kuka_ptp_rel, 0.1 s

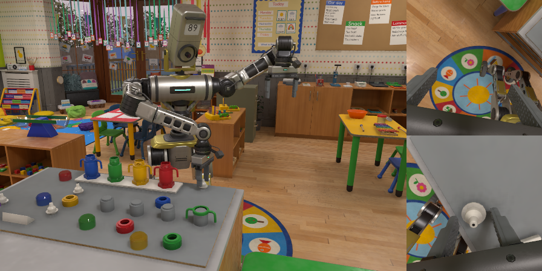R joints 88 5 -111 86 -90 68 30, 407 34 39, 0 0 -100, 78 -63 0, 50. L joints -1 118 20 105 123 -99 23, 337 386 370, 0 0 -100, 0 -100 0, 110. Torso joints 419. Base. Camera 1593 -222 571, -94 20 -27, 21 98 0

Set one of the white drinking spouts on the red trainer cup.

R: PTP_REL {A1 -0.12, A2 -0.13, A3 -0.04, A4 -0.21, A5 -0.04, A6 -0.04, A7 -0.04}
